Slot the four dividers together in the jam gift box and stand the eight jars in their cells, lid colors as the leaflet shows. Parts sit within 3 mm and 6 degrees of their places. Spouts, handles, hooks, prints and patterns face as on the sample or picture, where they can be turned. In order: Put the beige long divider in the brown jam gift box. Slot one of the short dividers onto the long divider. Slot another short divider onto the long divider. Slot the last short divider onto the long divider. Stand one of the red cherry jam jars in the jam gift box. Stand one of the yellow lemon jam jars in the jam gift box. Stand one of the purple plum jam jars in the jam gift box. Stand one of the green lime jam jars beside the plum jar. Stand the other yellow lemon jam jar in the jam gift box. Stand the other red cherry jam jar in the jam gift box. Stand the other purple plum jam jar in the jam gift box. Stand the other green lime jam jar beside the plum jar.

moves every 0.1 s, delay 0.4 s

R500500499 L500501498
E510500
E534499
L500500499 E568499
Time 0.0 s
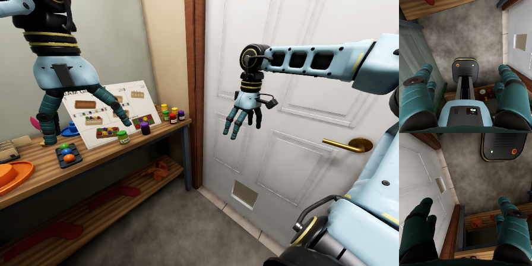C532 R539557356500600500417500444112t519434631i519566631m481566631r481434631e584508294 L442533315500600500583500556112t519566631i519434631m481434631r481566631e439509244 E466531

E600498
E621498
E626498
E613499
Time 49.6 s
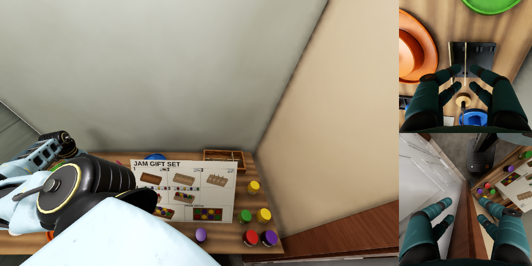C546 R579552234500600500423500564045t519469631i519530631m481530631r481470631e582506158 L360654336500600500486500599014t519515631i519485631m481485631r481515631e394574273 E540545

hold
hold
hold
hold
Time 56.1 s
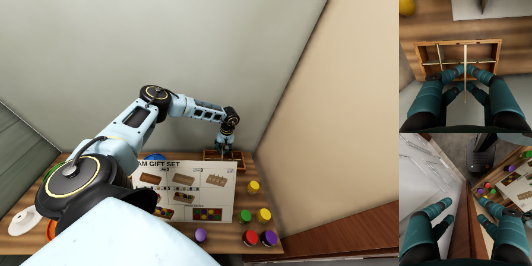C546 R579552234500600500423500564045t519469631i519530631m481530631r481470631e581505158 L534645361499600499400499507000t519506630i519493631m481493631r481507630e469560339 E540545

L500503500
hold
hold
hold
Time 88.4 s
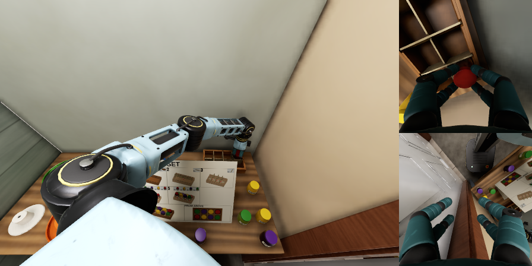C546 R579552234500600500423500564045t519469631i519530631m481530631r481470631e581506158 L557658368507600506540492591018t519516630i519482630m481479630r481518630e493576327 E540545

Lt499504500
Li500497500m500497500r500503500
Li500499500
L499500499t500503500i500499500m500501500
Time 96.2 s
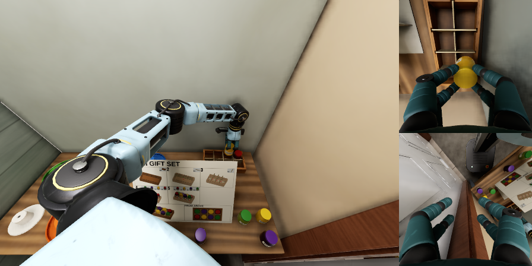C546 R579552234500600500423500564045t519469631i519530631m481530631r481470631e581506158 L543644368501600500504500600021t519519630i519481630m481482631r481518631e477568336 E540545

L500521499
L499523499
L500521499t499490496i501517493m501518493r501482493
L499517499
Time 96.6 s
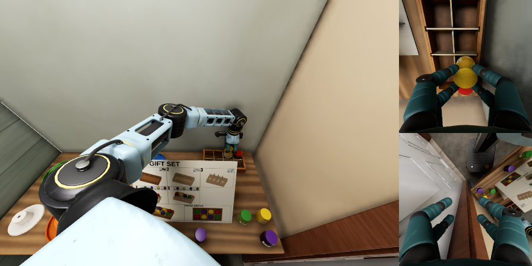C546 R579552234500600500423500564045t519469631i519530631m481530631r481470631e581506158 L543650368501600500505500600021t519519630i519481630m481482631r481518631e478571335 E540545

hold
hold
hold
hold
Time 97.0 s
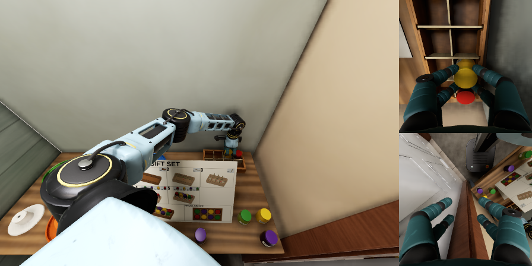C546 R579552234500600500423500564045t519469631i519530631m481530631r481470631e581506158 L543656368501600500504500600021t519519630i519481630m481482631r481518631e480574333 E540545

L500501500t500495499i501509497m501509497r501490497
Lt500499500i500499500m500499500r500499500
Lt500502500i500498500m500498500r500502500
Lt500503500i500497500m500497500r500504500
L499501499t500503500m500498500
hold
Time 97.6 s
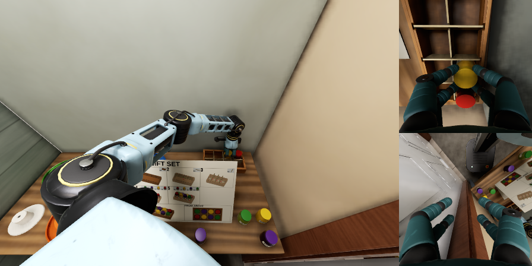C546 R579552234500600500423500564045t519469631i519530631m481530631r481470631e581506158 L543658368501600500504500600022t519520630i519481630m481482631r481519631e481575332 E540545

Li500499500m500499500
hold
Li500498500m500497500r500502500
L499499499t500501500
L499496499t500502501
L499490500i500499501
L500483498m500499500
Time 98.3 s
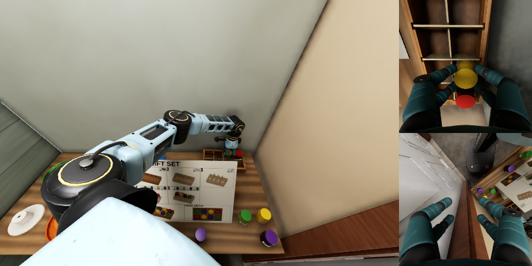C546 R579552234500600500423500564045t519469631i519530631m481530631r481470631e581506158 L543658368501600500504500600030t519523630i519477630m481478631r481523631e481575332 E540545

L502474494
L508470482499499500500t500506500i500493500m500493500r500507500
L519472464
L529480448499499501500
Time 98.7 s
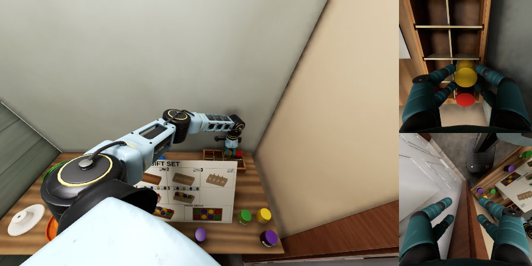C546 R579552234500600500423500564045t519469631i519530631m481530631r481470631e581506158 L543655368501600500505500600033t519525631i519476631m481476631r481525631e480574333 E540545

L536489436
L538495430500499501500r500501500
L536499426e528498489
L533500424e529499487
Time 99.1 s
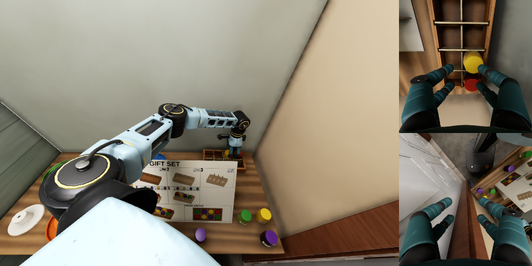C546 R579551234500600500423500564045t519469631i519530631m481530631r481470631e581506158 L549646359501600500504500600044t519530631i519470631m481470631r481530631e479570335 E540545

L528500422499499500500
L524499421
L520499420
L516499419
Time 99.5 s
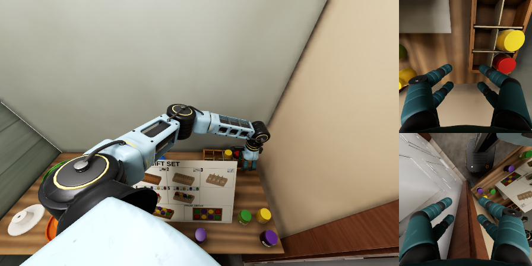C546 R579552234500600500423500564045t519469631i519530631m481530631r481470631e581505158 L561645336500600500503500600046t519531631i519469631m481469631r481531631e487569332 E540545

L511500418500499500500
L506500418
L502501419
L499503425499499500500
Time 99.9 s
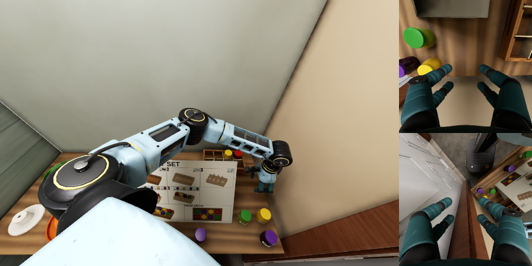C546 R579552234500600500423500564045t519469631i519530631m481530631r481470631e581506158 L568645310500600500502500600046t519531631i519469631m481469631r481531631e496571326 E540545

L499508436
L498512452
L498516469
L498515484
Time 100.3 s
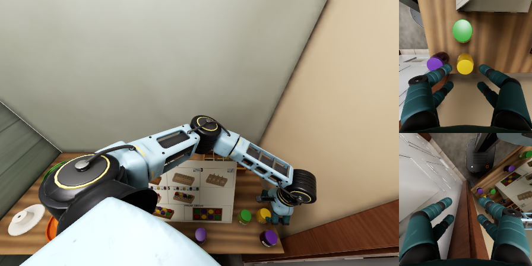C546 R579552234500600500423500564045t519469631i519530631m481530631r481470631e581506158 L570645284499600501501499600046t519531631i519469631m481469631r481531631e505573319 E540545

L499511493
hold
L499503500
L499502500
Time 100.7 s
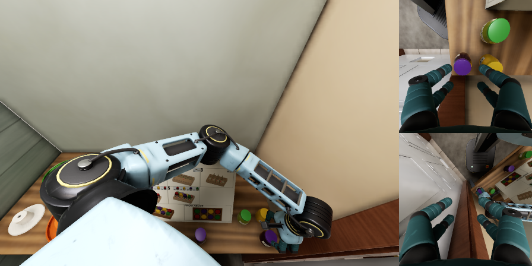C546 R579552234500600500423500564045t519469631i519530631m481530631r481470631e581506158 L570649272499600500500500600046t519531631i519469631m481469631r481531631e509575314 E540545

hold
hold
hold
L499507500
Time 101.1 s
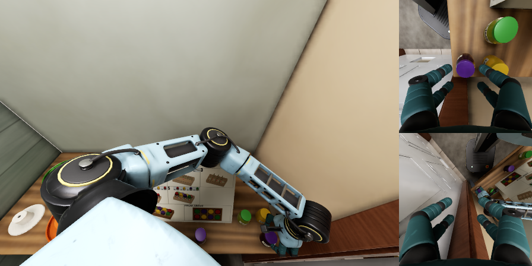C546 R579552234500600500423500564045t519469631i519530631m481530631r481470631e581506158 L570651270499600500500500600046t519531631i519469631m481469631r481531631e509577312 E540545

L498514500500500499500t500495500i500505500m500505500r500495500
L498519500
L498519500t500495500i500505500r500495500
L499517500t500495500i500505500m500505500r500495500
L499516500t500495500i500505500m500505500r500495500
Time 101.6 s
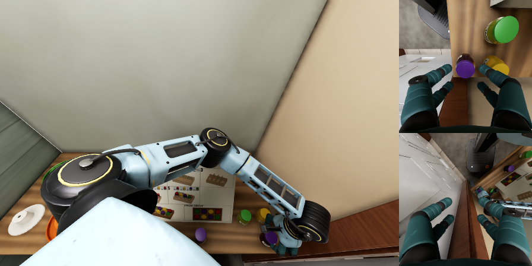C546 R579552234500600500423500564045t519469631i519530631m481530631r481470631e581506158 L570652271500600500500500600045t519530631i519469631m481469631r481531631e509577312 E540545

Lt500495500i500505500r500495500
Lt500495500i500505500m500504500r500495500
Lt500495500i500505500m500504500r500495500
Lt500495500i500505500m500504500r500495500
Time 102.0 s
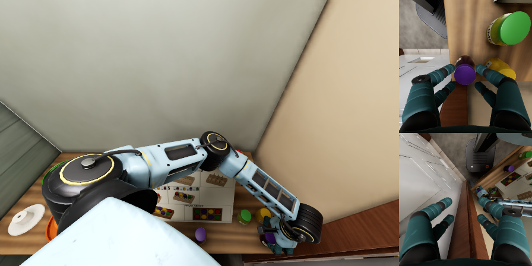C546 R579552234500600500423500564045t519469631i519530631m481530631r481470631e581506158 L570658271500600500500500600034t519524631i519474631m481475631r481525631e509579311 E540545

Lt500498499i500503499m500503499r500497499
Lt500494497i500511496m500510497r500490496
L499502499t500489495i500518493m500518493r500483493
Lt500487495i500520492m500520492r500481492
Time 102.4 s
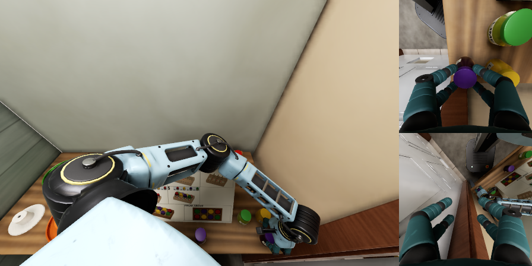C546 R579552234500600500423500564045t519469631i519530631m481530631r481470631e581506158 L570659271500600500500500600023t519519631i519479631m481478631r481520631e509581310 E540545

Lt500489496m500518493
Li500518493
L499493500
L499481500
L500464500
L499450499
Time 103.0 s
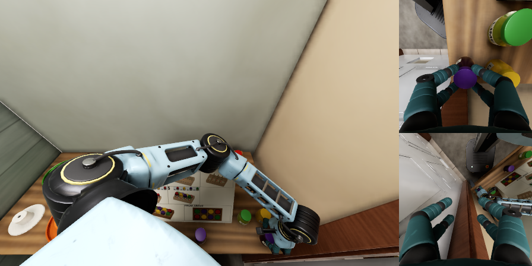C546 R579552234500600500423500564045t519469631i519530631m481530631r481470631e581506158 L570660270500600500500500600020t519517630i519482630m481481630r481518630e509581310 E540545

L499441503
L497439510
L495443524
L492450543
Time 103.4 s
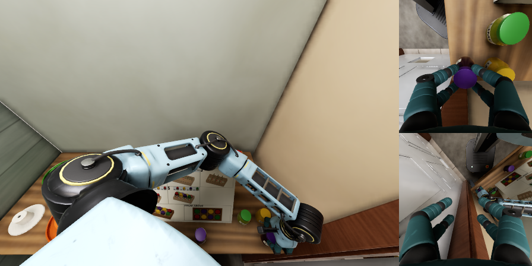C546 R579552234500600500423500564045t519469631i519530631m481530631r481470631e581506158 L570653270501600499500501600020t519517630i519481630m481481630r481518630e509576313 E540545

L489459559
L487466570501501501500
L485471575
L485474576
